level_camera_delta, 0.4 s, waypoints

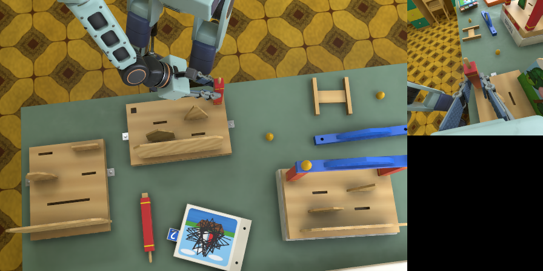R 24 1061 410, 67 73 9, 13 1 -99, 25. Camera 1194, 0 97 25, 100 0 0

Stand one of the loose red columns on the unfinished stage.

R500500500500500500525
